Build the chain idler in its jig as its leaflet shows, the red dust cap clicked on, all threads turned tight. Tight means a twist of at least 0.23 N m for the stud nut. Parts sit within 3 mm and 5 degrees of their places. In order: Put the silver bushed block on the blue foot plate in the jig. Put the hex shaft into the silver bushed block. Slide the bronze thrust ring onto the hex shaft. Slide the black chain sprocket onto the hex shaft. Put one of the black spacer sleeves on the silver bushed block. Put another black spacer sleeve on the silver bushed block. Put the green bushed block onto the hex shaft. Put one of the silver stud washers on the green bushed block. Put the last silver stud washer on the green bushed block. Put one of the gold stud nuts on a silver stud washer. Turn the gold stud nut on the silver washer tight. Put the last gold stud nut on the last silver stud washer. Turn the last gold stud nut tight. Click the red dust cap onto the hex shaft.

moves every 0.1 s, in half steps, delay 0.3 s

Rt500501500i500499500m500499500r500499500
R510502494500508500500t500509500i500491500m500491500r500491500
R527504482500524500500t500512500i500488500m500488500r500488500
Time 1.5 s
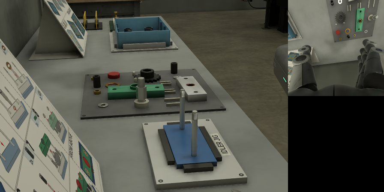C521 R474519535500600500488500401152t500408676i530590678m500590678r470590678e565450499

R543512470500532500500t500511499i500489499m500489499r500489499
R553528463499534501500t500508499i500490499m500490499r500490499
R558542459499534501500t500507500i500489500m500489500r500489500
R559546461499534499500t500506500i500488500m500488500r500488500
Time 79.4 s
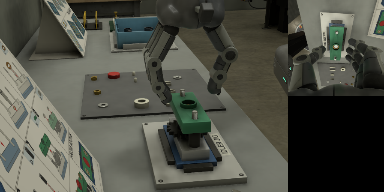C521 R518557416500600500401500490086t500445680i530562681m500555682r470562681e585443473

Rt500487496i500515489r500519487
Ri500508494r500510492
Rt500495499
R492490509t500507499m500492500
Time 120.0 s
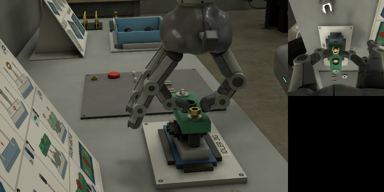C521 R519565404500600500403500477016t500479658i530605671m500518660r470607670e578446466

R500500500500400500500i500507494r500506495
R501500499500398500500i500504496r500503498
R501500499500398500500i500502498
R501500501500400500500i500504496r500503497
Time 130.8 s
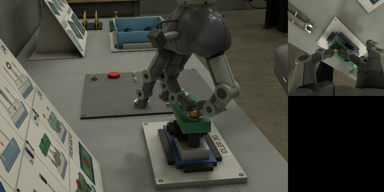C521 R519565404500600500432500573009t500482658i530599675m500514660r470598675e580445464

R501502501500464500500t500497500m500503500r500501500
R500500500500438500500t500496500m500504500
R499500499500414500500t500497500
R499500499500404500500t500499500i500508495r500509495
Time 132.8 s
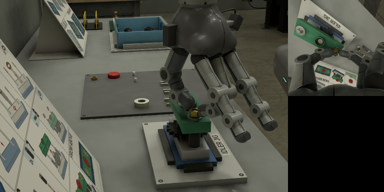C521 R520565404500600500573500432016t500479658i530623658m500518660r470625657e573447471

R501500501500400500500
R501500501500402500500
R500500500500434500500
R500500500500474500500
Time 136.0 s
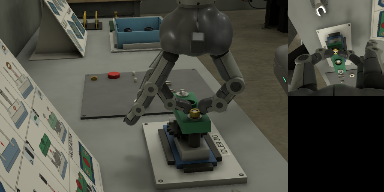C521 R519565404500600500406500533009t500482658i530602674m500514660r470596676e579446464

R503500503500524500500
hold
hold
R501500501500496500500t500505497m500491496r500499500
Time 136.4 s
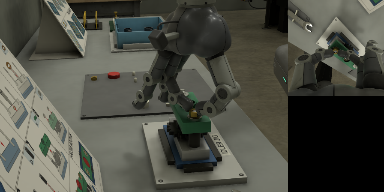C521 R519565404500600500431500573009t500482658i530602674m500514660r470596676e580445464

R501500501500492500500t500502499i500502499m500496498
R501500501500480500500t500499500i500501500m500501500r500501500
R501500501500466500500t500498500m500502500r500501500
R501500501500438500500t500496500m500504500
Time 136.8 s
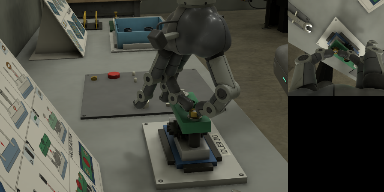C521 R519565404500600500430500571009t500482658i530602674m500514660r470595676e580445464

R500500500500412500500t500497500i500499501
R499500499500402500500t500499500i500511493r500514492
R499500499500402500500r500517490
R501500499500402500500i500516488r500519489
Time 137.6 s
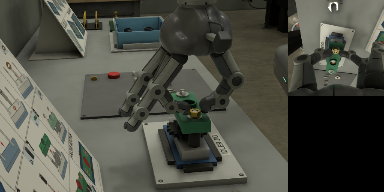C521 R519565404500600500409500459016t500479658i530618663m500518660r470616664e577446466

R501500499500402500500
R500500500500402500500r500502498
R501500501500402500500
R501500501500402500500i500501500
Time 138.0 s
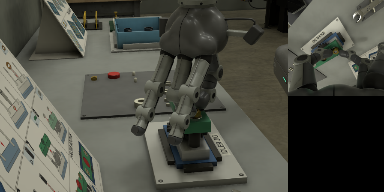C521 R520565403500600500462500407016t500479658i530624657m500518660r470621660e576446468

R501500501500402500500
R500500500500402500500
R500500500501404501500
R501500501501404501500
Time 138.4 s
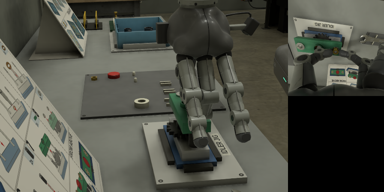C521 R520565404500600500537499407016t500479658i530625656m500518660r470623659e574446470

R503500500500402500500
R501500501500402500500
R500500503500402500500
R500498500500402500500
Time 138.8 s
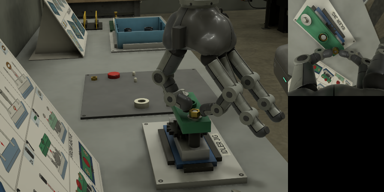C521 R520565404500600500590500457016t500479658i530625657m500518660r470623659e571447472

R500498500500410500500
R499500501500444500500
hold
hold
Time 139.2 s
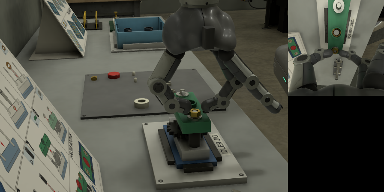C521 R520565404500600500596500529016t500479658i530625657m500518660r470623659e569448475

hold
R500500500500502500500t500505500m500495500r500502498
R500500500500506500500
R500500500500518500500t500505500m500495500
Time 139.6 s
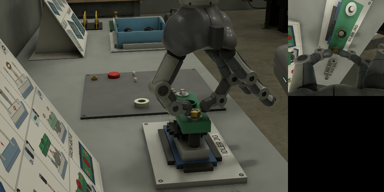C521 R520565404500600500593500537016t500479658i530625657m500518660r470623659e568448476

R503500500500534500500t500499500m500498500r500502498
R503500500500562500500t500502498i500499501m500496498r500501499
R501502501500586500500t500503497i500496503m500495497r500499501
R500502500500596500500t500505497i500494505m500495497r500497502
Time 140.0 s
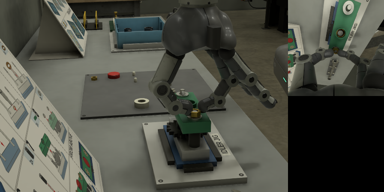C521 R520565404500600500597500523009t500481659i530625657m500514661r470622659e569447475

R500500500500598500500i500493505m500494497r500496503
R500500500500598500500t500506498i500492506m500493497r500495504
R500500500500598500500t500506497i500492506r500492506
R500500500499598499500i500492505m500492496r500492506
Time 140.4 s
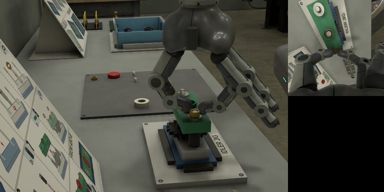C521 R520565404500600500589500455009t500481658i530619662m500514660r470618662e572447472

R500502500499598499500t500507496i500492505m500491495r500493505
R500502500500598500500i500492505m500490495r500493504
R500500500500598500500i500492505r500495503
R499500501500598500500i500492505r500495503
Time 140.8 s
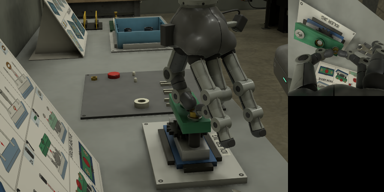C521 R520565403500600500533500406009t500481658i530609668m500514660r470610668e573446470

R499502501500598500500i500492504r500494503
R499502501500598500500
R500500503500598500500
R500502503500598500500i500497501r500495502
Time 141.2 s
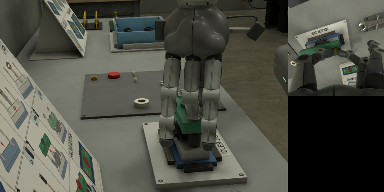C521 R519565403500600500459500409009t500481658i530600674m500514660r470603672e575446468

R500502503500598500500
R500502503500598500500r500495502
R500502503500598500500
R501502504500598500500
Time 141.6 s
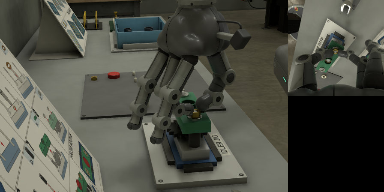C521 R519565403500600500408500462009t500482658i530595676m500514660r470597675e577446466

R503502503500598500500
R503502503500598500500
R503502503500592500500
R503502503500556500500
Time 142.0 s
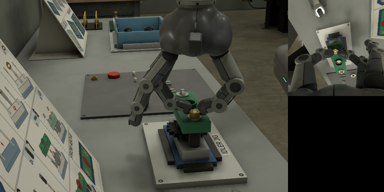C521 R519565404500600500407500536009t500482658i530595676m500514660r470595676e579446465

R501502501501518499500
hold
hold
R501502501500496500500t500505497m500492496
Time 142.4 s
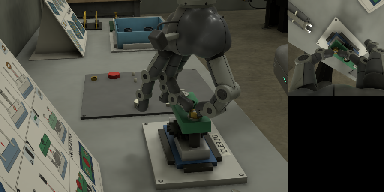C521 R519565404500600500431500573009t500481658i530595676m500514660r470594676e580446464

R501502501500492500500t500502499m500497499
R501502501500480500500t500499500m500501500
R501502501500462500500t500498500m500502500
R501502501500434500500t500496500m500504500
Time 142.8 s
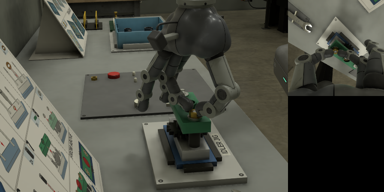C521 R519565404500600500430500571009t500481658i530595676m500514660r470594676e580446464

R500500500500410500500
R499500499500400500500t500498500
R499500499500400500500t500501500i500514493m500502500r500514493
R500500497500400500500i500517491m500501500r500520489
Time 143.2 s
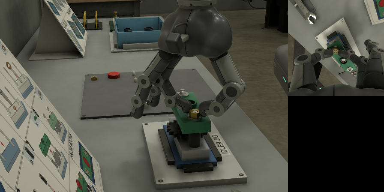C521 R519566404500600500405500531015t500478658i530595676m500517660r470594676e579446465

R501498499500398500500i500520488r500522486
R501498499500398500500i500517488r500516489
R500500500500400500500i500513490r500511491
R500500500500400500500r500506495
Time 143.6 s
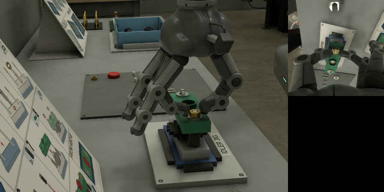C521 R519565404500600500411500455016t500479658i530611668m500519660r470612667e577446466

R503500500500400500500i500504497r500502498
R503500500500400500500i500502498
R500500500501400499500r500505496
R500500500501400499500
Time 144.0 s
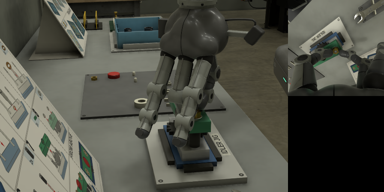C521 R520565403500600500468500405016t500479658i530624658m500519660r470620661e575446468

R500500500500400500500r500503497
R501500501500398500500
R501500501500398500500
R501500501500400500500
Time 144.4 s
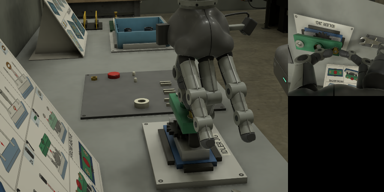C521 R520565403500600500543500410016t500479658i530624657m500519660r470624657e573447470

R501500501500400500500e495500507
R501500501500400500500
R500500500500400500500
R499500501500406500500
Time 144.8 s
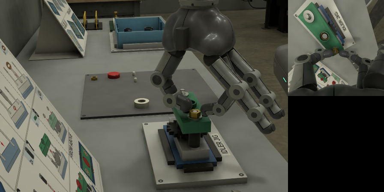C521 R520565404500600500594500467016t500479658i530624657m500519660r470625657e571447472

R500500500500442500500
R501500501
hold
hold
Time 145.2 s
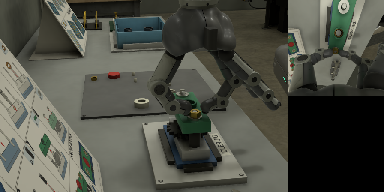C521 R520565404500600500595500530016t500479658i530624657m500519660r470625657e569447475

Rt500504500m500495500
Rt500505500
Rt500500499m500495500
Rt500499499m500495500
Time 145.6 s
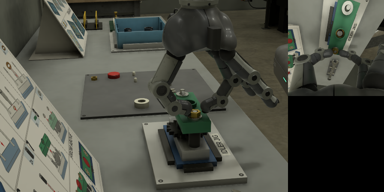C521 R520565404500600500595500530015t500480658i530624657m500518660r470625657e569447475

Rt500503498i500500501m500495497r500499501
Ri500497503r500497503
R500500500500504500500t500505498i500495504r500495504
R500500500500522500500t500505498i500494505m500495498r500495504
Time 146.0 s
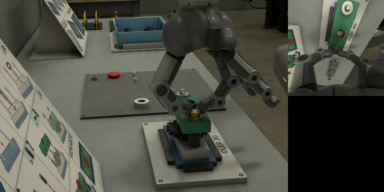C521 R520565404500600500595500530010t500480658i530625657m500513660r470625657e569447475

R500500500500544500500i500495504m500494497
R501502499500570500500t500506497i500496503m500493497r500496503
R501502499500592500500
R500502500500602500500t500507497i500497502m500491496r500496503
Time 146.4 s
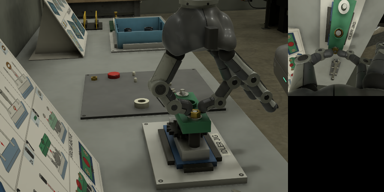C521 R520565404500600500599500513009t500481658i530619662m500513660r470619661e570447474

R500502500500602500500i500497502m500491495r500496503
R500502500500602500500
R500502500500602500500t500508496i500497502m500489494r500497502
R500502500500602500500
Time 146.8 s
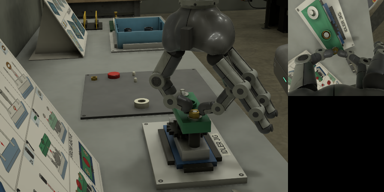C521 R520565404500600500582500442009t500481658i530615664m500514660r470615665e572447471

R500502500500602500500t500509495i500498502m500487493r500498502
R499502501500602500500
R499502501500602500500i500497502m500486492r500497502
R499502501500602500500t500510495m500485492r500499500
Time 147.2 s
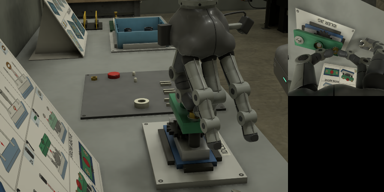C521 R520565403500600500517500401009t500481658i530612666m500514660r470612666e574446469

R500502503499602501500
R500502503499602501500t500511494i500498501m500484491r500498501
R500502503500598500500m500483490r500497502
R500502503500578500500
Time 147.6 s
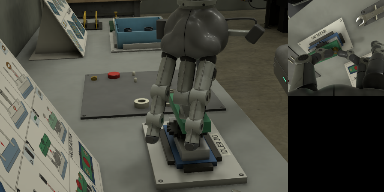C521 R519565403500600500442500419009t500481658i530609668m500514660r470611668e576446467

R500502503500558500500t500512493i500498501m500481489r500497502
R500502503500550500500
R501502501500548500500t500513492i500497502m500480487r500497501
R501502501500548500500
